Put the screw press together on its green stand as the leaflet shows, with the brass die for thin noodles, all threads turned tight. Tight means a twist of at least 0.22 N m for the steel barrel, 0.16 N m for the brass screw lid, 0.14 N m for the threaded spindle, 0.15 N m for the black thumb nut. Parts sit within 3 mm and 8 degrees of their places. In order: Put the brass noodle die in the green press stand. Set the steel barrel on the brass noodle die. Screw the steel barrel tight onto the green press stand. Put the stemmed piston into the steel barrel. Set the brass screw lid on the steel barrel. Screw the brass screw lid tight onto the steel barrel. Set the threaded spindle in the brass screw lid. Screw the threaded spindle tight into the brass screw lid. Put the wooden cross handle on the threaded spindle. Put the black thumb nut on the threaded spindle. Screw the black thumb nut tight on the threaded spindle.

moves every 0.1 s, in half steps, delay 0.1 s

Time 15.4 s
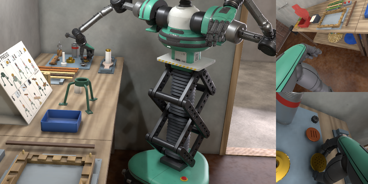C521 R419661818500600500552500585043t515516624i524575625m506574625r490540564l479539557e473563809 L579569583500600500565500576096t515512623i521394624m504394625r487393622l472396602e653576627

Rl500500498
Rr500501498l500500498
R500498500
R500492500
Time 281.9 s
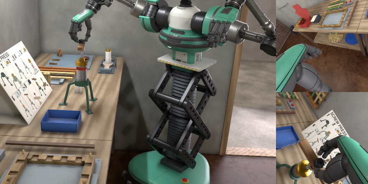C521 R439586638500600500417500445032t514523624i523570626m506570625r490541563l479539558e458540738 L579569579500600500565500576096t515512623i521394624m504394625r487393622l472396602e654575623

Rt500499501i500498500m500499500r500500503l500500501
Rt500503501i500494500m500495500
Rt501504501m500495500
Rt501506500i500494500m500495500
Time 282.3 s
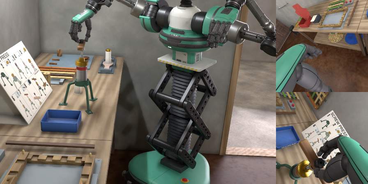C521 R439586638500600500417500444028t515524625i523566626m506567626r490541566l479539560e458540739 L579569578500600500565500576096t515512623i521394624m504394625r487393622l472396602e654575623

Rt500506500i500494500m500494500
Rt500501500i500494500m500494500
Rt500503499i500498499m500499499
Rt501511497i499496498m500496498r500500499l500500499
Rt502519494i499494497m500494496r500500497l501500497
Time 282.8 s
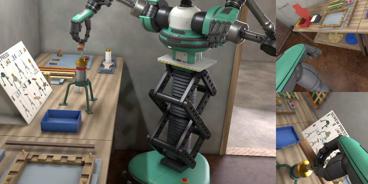C521 R439586638500600500417500444021t515526625i524561626m506563626r490541566l479539560e458540739 L579569578500600500565500576096t515512623i521394624m504394625r487393622l472396602e654575623

Rt502522493i499491497m499491496
Rt502520494r500500497
R498498499500510500500i498491497m499490496r500500497l501500497
R498498499500526500500
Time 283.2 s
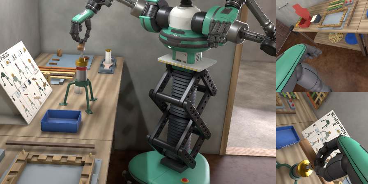C521 R439586639500600500416500445018t515529624i524560625m506563625r490540563l479539557e458540739 L579569579500600500565500576096t515512623i521394624m504394625r487393622l472396602e654575623

R500498500500548500500r500500497
R500498500501572498500r500500497l500500498
R500500500501584498500e536480426
R502500501502588501500
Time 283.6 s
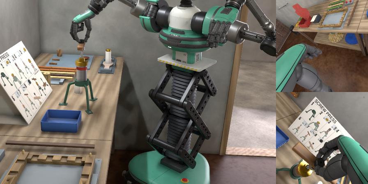C521 R439586638501600500403501476018t515529624i524560625m505563625r490540560l479539554e461538731 L579569579500600500565500576096t515512623i521394624m504394625r487393622l472396602e654575623

R504498502502590501500t503520494r500501498l500501498
R502500501500590500500
R504500502500588500500
R504500502501588498500t505519494r499501499l500501499
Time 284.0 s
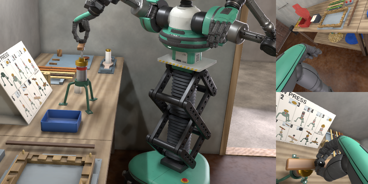C521 R438586638500600500413500549018t512529624i524560625m505564625r490541557l479540552e469539714 L579569578500600500565500576096t515512623i521394624m504394625r487393622l472396602e654575623

R505500502501566498500e549526434
R505500502500530500500
Rt509518495r500501499l500501500
hold
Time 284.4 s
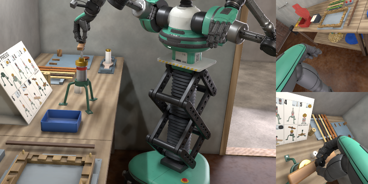C521 R438586638499600500437500578018t511530624i524560625m506565625r490542557l478541551e478544701 L579569578501600500565500576096t515512623i521394624m504394625r487393622l472396602e654575623

Rm500489496
Rt504509498i499496499m500495498
Rt499500500i500499500m499500500r500499500l500499500
R505500502t499499500i500501500m500501500
R505500502t500498500i499501500m500501500
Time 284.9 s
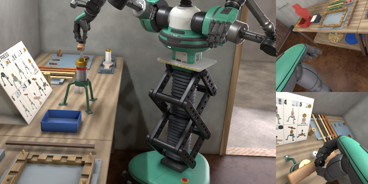C521 R439586638499600500437500578020t511529624i525562626m505566626r490542556l478542551e478544701 L579569578500600500565500576096t515512623i521394624m504394625r487393622l472396602e654575623

Rt500498500i499501500m500502500
Rt500496500i499502499m500503500
Rt502495500i499507499m500505500r500499504l501498502
Rt503496500i499508499r500499503l501498505
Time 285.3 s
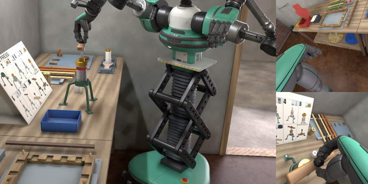C521 R439586639500600500437500578026t511526624i525566626m506568626r490541556l478541551e478544701 L579569579500600500565500576096t515512623i521394624m504394625r487393622l472396602e654575623

Rt503498500r500499507l501498505
Rt502499500i500501500
Rr500500504
Rt501500500r500500502l501500502
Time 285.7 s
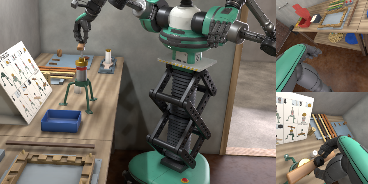C521 R439586639500600500437500578034t514523624i524572625m506571626r490540563l479539556e478544701 L579569578500600500565500576096t515512623i521394624m504394625r487393622l472396602e654575623

Rr500500502
Rr500500502
Rl500500501
Rl500500501
hold
R497500501l500501501
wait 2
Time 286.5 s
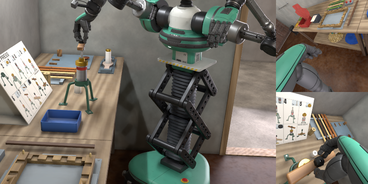C521 R439586639500600500437500578033t515523624i524571625m506571626r490540566l479539559e477544701 L579569578500600500565500576096t515512623i521394624m504394625r487393622l472396602e654575623

R502498501500498500500
R502498501500490500500
R499498502500480500500
R497498501500462500500
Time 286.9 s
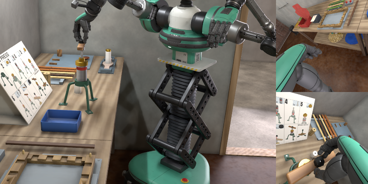C521 R439586639500600500434500576033t515523624i524571625m506571626r490540566l479539560e477543702 L579569578500600500565500576096t515512623i521394624m504394625r487393622l472396602e654575623

R498498499500446500500
R500500500500432500500
R499498502500422500500
R499498502500418500500e461482579
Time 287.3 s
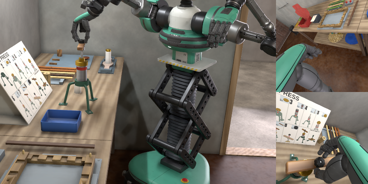C521 R439586638500600500411500546033t515523624i524571625m506571626r490540566l479539560e470539712 L579569578500600500565500576096t515512623i521394624m504394625r487393622l472396602e654575623

R500498500500422500500
R502498501500452500500
R502500501498484499500
hold
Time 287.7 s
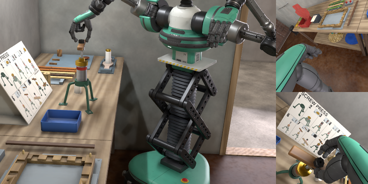C521 R439586639500600501400500497033t515523624i524571625m506571626r490540566l479539560e463537726 L579569579500600500565500576096t515512623i521394624m504394625r487393622l472396602e654575623

R501500498500500500500
hold
R499498502t500502500i500498500m501496499
Rt500504500i500496500m501494499
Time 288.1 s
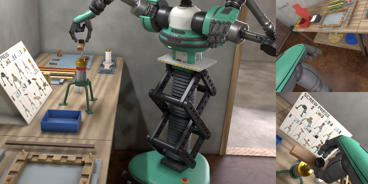C521 R439586638500600500400500494033t515523624i524571625m506571626r490540566l479539560e463537726 L579569578500600500565500576096t515512623i521394624m504394625r487393622l472396602e654575623

hold
R500500500t500504500i500496500m500495500
Rt500503500i500496500m500496500
Rt500501500i500496500m500496500
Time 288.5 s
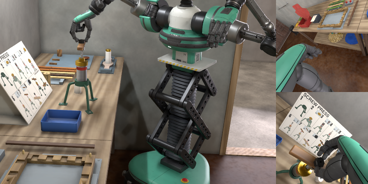C521 R439586639500600500400500494025t515527624i524567625m507565625r490540566l479539560e463537726 L579569578500600500565500576096t515512623i521394624m504394625r487393622l472396602e654575623

Rt500498500i500496500m500501500
Ri500496500
Ri500496500
Rt501507499i499498499m500496499r500500499
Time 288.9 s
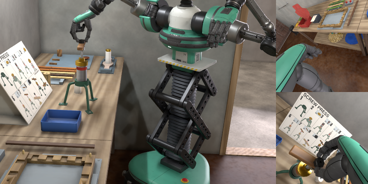C521 R439586639500600500400500494024t514525624i524563625m507565625r490540566l479539560e463537726 L579569579500600500565500576096t515512623i521394624m504394625r487393622l472396602e654575623

Rt501513497i499496498m499493498r500500497l500500497
Rt501510498i499497499m499495499l501500497
R500500500500502500500t501510498i499495499m500495499r500500497
R500498500500516500500t501512497i499494498m500494498r500500497l501501498
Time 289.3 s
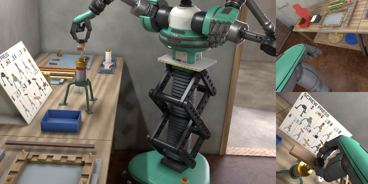C521 R439586639500600500400500494020t515528624i524563625m506564625r490540563l479539557e463537726 L579569578500600500565500576096t515512623i521394624m504394625r487393622l472396602e654575623

R500500500500534500500l500500498
R500500500500566500500t502514496i499493498m500492497r500500497l500500498e532500442
R501500503500592500500r500500497l500500498
R502500501500600500500t505515497l500501498
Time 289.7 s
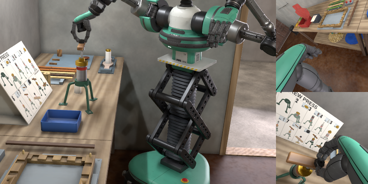C521 R439586639500600500405500531018t512529624i524560625m507564625r490540560l479540555e466537719 L579569579500600500565500576096t515512623i521394624m504394625r487393622l472396602e654575623

R504500502501596498500t505517495i498494498m499489495r500501498l500501498
R505500504501566498500t507518495m498486494r500501498l500501498
R507500505500528500500t509518495m498485494
Rt511517495m498484494r499501499
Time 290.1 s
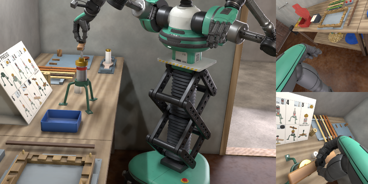C521 R438586638500600500436500577017t509531623i524559624m507566626r490541558l478541552e476544702 L579569578501600500565500576096t515512623i521394624m504394625r487393622l472396602e654575623

Rl500501499
Rt510515496m499487495r500501499
Rt504506498i499498499m500495498
Rt499500500i500501500m500501500r501499500l500499501
Rt500499500m500501500r500499501l500499501
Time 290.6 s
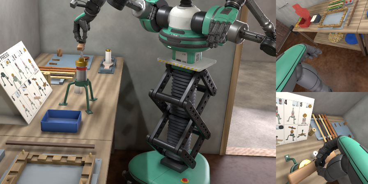C521 R438586638500600499437500578018t509530623i524559624m507566626r490542556l478542551e477544701 L579569578500600500565500576096t515512623i521394624m504394625r487393622l472396602e654575623

Rt500498500i500502500m500502500
Rt500498500i499502500m500502500
Rt501495500i499505500m500504500
Rt503495501i500509501r500500503l501499503
Rt504496501i499508500m500502499
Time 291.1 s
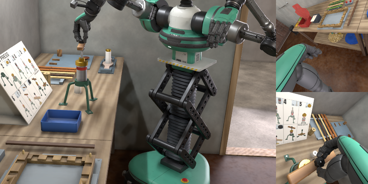C521 R439586639500600500437500578025t509527623i525564625m507569626r490541557l478541552e477544701 L579569578500600500565500576096t515512623i521394624m504394625r487393622l472396602e654575623

Rt504498500r500501505
Rt503499500i499501500r500500505l500500502
hold
Rr500499503l500500502
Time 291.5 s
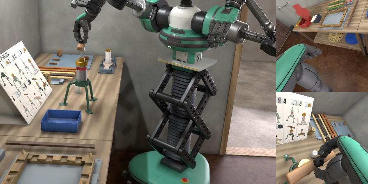C521 R439586639500600500437500578033t513523624i524572625m507571625r490541562l479540555e477544701 L579569578500600500565500576096t515512623i521394624m504394625r487393622l472396602e654575623

hold
Rt501500500r500500502l500500502
hold
R500500500500492500500l501499502
R500500500500482500500e491484516
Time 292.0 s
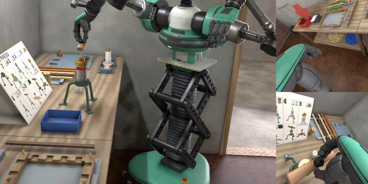C521 R439586639500600500436500577033t515523624i523571625m507571625r490540566l478540558e477544701 L579569578500600500565500576096t515512623i521394624m504394625r487393622l472396602e654575623

R497498501500466500500
R499498502500448500500
R499498502500434500500
R499498502500424500500
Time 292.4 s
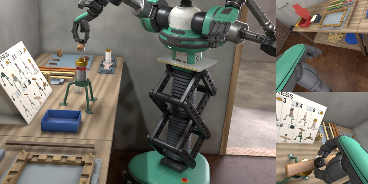C521 R439586639500600500416500554033t515523624i523571625m507571625r490540566l479539559e473540708 L579569578500600500565500576096t515512623i521394624m504394625r487393622l472396602e654575623

R500498500500418500500e463480575
R500498500500418500500
R502498501500444500500
hold
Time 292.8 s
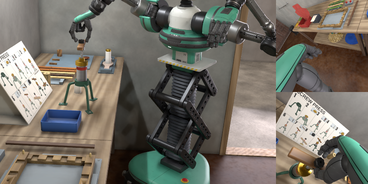C521 R439586639500600500400500499033t515523624i523571625m507571625r490540566l479539559e464536724 L579569579500600500565500576096t515512623i521394624m504394625r487393622l472396602e654575623

hold
hold
Ri500499500m500499500
R499500502500500500500t500504500i500496500m500495500
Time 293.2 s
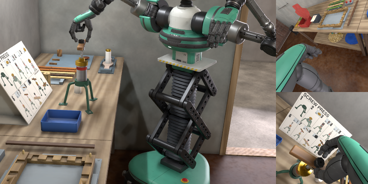C521 R439586639500600500400500495033t515523624i523571625m507571625r490540566l479539559e463537726 L579569578500600500565500576096t515512623i521394624m504394625r487393622l472396602e654575623

hold
Ri500496500m500495500
Rt500503500i500496500m500495500
Rt500503500i500496500m500495500
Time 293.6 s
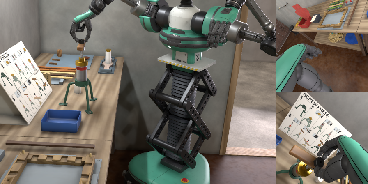C521 R439586639500600500400500494025t515526624i523566625m507566625r490540566l479539559e463537726 L579569579500600500565500576096t515512623i521394624m504394625r487393622l472396602e654575623

Rt500503500i500496500m499500500
Rt500499500i500495500m500501500
Rt500503500i500499500m500497499
Rt501510498i499496499m500493498r500500497l500500499
Rt501513497i499495498m500492498l500500497
R500500500500512500500
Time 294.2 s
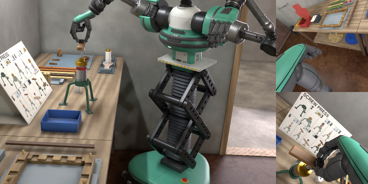C521 R439586639500600500400500495021t515528624i524563626m506564625r490540566l479539559e463537726 L579569578500600500565500576096t515512623i521394624m504394625r487393622l472396602e654575623

R500500500500530500500t501513496i499494498m500493497r500500497l501500497
R500500500500560500500e528500445
R500500500500588500500t503514496m499493497r500500497l501501498
R502500501500600500500t505516496i499494498m499492497r499500497l500500498
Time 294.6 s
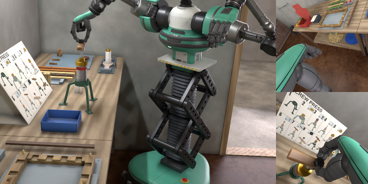C521 R439586639500600500402500518019t512529624i524562625m507563625r491540562l479539556e466537720 L579569579500600500565500576096t515512623i521394624m504394625r487393622l472396602e654575623

R502500501500600500500t508518495i499493498m499491497l500500498
R504500502501572498500t508518495m499488496r500500497l500500498
R505500502500532500500m499487495l500501498
R505500504500508500500t511516495m499486494r500501498
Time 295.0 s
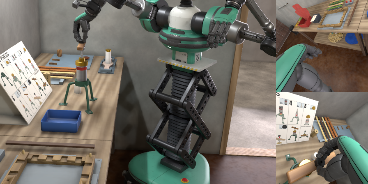C521 R439586638500600500434500575017t510531623i524560625m507566626r490540559l479540553e476544702 L579569578500600500565500576096t515512623i521394624m504394625r487393622l472396602e654575623

hold
R503500503i498494498m499487495
Rt505507498i499497499m500494498
Rt499500500i499500500m501500500r500499500
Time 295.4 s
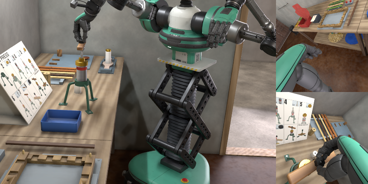C521 R439586638500600500437500577017t510531623i525560625m506565626r490541557l479540552e477544701 L579569578500600500565500576096t515512623i521394624m504394625r487393622l472396602e654575623

Rt500499500i500501500m500501500
Rt500498500i500502500m500502500
Rt501498500i500503500m500502500
Rt501497500i499503500m500503500
Rt503494501i499507500m500505500r500500503l500499502
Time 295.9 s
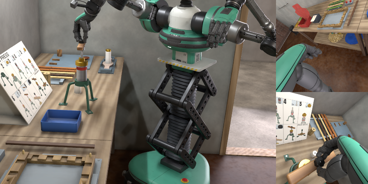C521 R439586639500600500437500578022t509529623i526564625m507567626r490540557l479540552e477544701 L579569578500600500565500576096t515512623i521394624m504394625r487393622l472396602e654575623

Rt504495501i499508500m500503499r500500504l500499505
Rt504497501i499506500r500500507
Ri499502500r500501504
Ri499499500r500501503l500500502
